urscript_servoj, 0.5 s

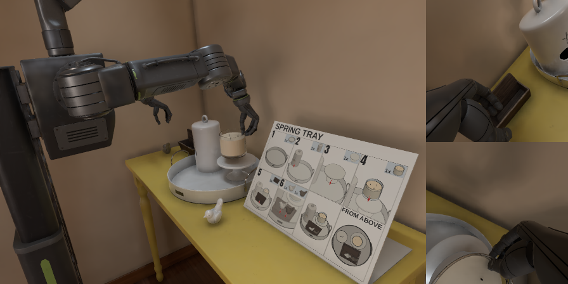R joints 95 0 -115 53 -87 69 -108, 613 11 188, -36 9 -93, 88 -29 -37, 0, tips 11 34 104, 17 44 104, 2 45 103, -10 40 101, -23 44 92. L joints 9 103 -34 116 77 -26 22, 435 421 198, 0 0 -100, -98 17 0, 28, tips 12 -19 105, 18 -60 105, 3 -59 105, -11 -60 102, -23 -62 92. Torso joints 773. Base. Camera 9 -846 517, 45 83 -32, 86 -50 -10
servoj([1.6500, 0.0039, -2.0067, 0.9278, -1.5142, 1.2029, -1.8856]) # right
rq_move(255) # right
set_thumb([0.011, 0.034, 0.104]) # right
set_index([0.017, 0.044, 0.104]) # right
set_middle([0.002, 0.045, 0.103]) # right
set_ring([-0.010, 0.040, 0.101]) # right
set_little([-0.023, 0.044, 0.092]) # right
servoj([0.1508, 1.8021, -0.5849, 2.0252, 1.3414, -0.4599, 0.3825]) # left
rq_move(166) # left
set_thumb([0.012, -0.019, 0.105]) # left
set_index([0.018, -0.060, 0.105]) # left
set_middle([0.003, -0.059, 0.105]) # left
set_ring([-0.011, -0.060, 0.102]) # left
set_little([-0.023, -0.062, 0.092]) # left
set_torso([0.773])
set_base([0.000, 0.000, 0.0000])

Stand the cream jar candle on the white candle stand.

servoj([1.6367, -0.0323, -2.0003, 0.8538, -1.5028, 1.2185, -1.8995]) # right
set_thumb([0.013, 0.066, 0.086]) # right
set_index([0.016, 0.025, 0.094]) # right
set_middle([0.004, 0.034, 0.098]) # right
set_ring([-0.010, 0.038, 0.100]) # right
servoj([0.1513, 1.8039, -0.5872, 2.0262, 1.3417, -0.4570, 0.3827]) # left
rq_move(165) # left
set_thumb([0.012, -0.018, 0.105]) # left
set_base([0.000, 0.000, -0.0001])
